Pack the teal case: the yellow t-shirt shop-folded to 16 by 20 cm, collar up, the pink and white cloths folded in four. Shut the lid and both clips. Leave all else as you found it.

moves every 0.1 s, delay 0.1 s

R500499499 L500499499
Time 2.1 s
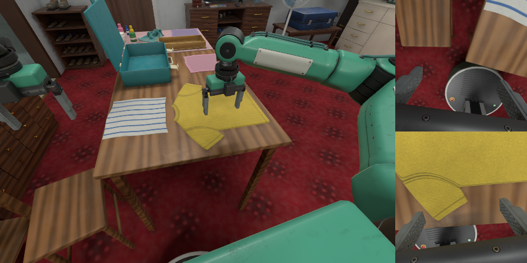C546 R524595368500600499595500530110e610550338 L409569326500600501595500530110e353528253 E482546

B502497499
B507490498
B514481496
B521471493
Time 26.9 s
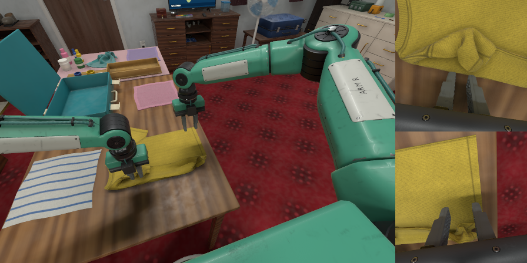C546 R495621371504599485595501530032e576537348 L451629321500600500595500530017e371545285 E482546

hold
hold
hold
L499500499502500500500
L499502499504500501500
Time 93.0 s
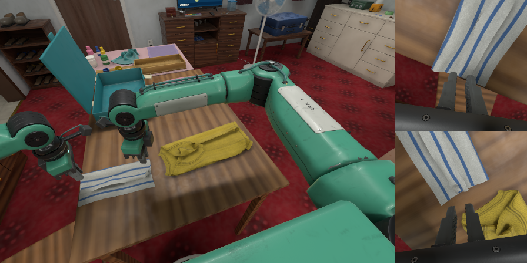C545 R456621333500600500496500600014e546560351 L405625321500600502549501413013e347557249 E482546

R484522504499486500500 L502512505498514501500
R488522503500487501500 L502512504499513501500
R491519502501489501500 L501512502500511501500
R494516502500492500500 L501510501500508501500
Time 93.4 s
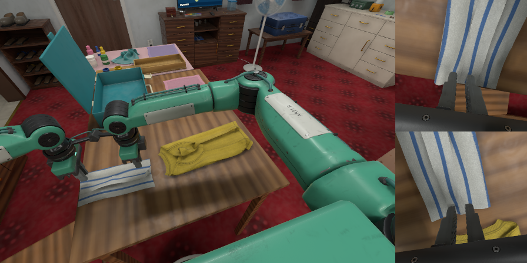C546 R449631335500600500476500597014e540565349 L405631323499600500531500405013e348558252 E482546

R497508501500496500500 L501505500500504501500
L501501500
hold
hold
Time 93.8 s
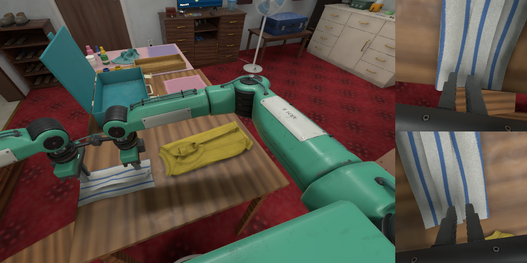C545 R448633335501600500473500596014e539566349 L405632323498600500528500404013e349559253 E482546

R501503499499500500500 L501502499499500499500
R501507500498500500500 L501506500
R501510500497500500500 L502509500498501499500
R501511500497500500500 L502510499497501499500
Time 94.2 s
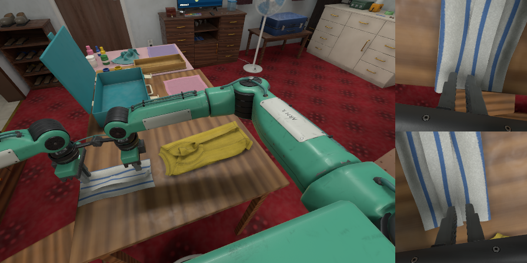C545 R448636335501600497473503596014e539569349 L406635323500600498527498404013e349560254 E482546

R501511499498500499500 L501509499497500499500
R501508499498500499500 L501507499497500500500
R501504499
L501500500500500500500
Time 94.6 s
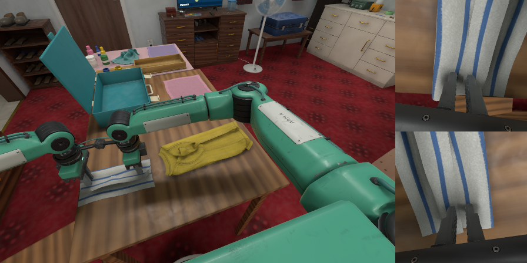C546 R448640335502600494473506596014e538571348 L406638323500600494527494404013e350562255 E482546

R501499500
hold
L501499499
L501500499
R501500499
